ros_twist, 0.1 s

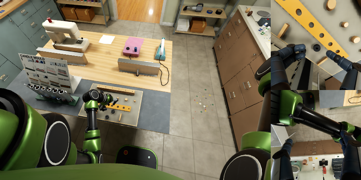R 234 -343 1587, 0 0 -100, 100 0 0, 126, tips 0 -75 146, 12 74 147, -12 74 147. L 411 270 940, 0 0 -100, 62 -78 0, 50, tips 0 34 131, 12 -33 132, -12 -33 132. Base. Head 10 59. Camera 100 11 1769, 51 9 -86, 18 -98 0

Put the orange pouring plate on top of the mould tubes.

right_twist: {linear: {x: 0.000, y: 0.000, z: 0.000}, angular: {x: 0.00, y: 0.00, z: 0.00}}
right_gripper: {position: 0.126}
right_thumb: {thumb_x: 0.000, thumb_y: 0.000, thumb_z: 0.000}
right_index: {index_x: 0.000, index_y: 0.000, index_z: 0.000}
right_middle: {middle_x: 0.000, middle_y: 0.000, middle_z: 0.000}
left_twist: {linear: {x: 0.057, y: 0.050, z: -0.012}, angular: {x: 0.00, y: -0.05, z: 1.25}}
left_gripper: {position: 0.051}
left_thumb: {thumb_x: 0.000, thumb_y: 0.000, thumb_z: 0.000}
left_index: {index_x: 0.000, index_y: 0.000, index_z: 0.000}
left_middle: {middle_x: 0.000, middle_y: 0.000, middle_z: 0.000}
cmd_vel: {linear: {x: 0.000, y: 0.000}, angular: {z: 0.00}}
head: {pan: 0.00, tilt: 0.00}
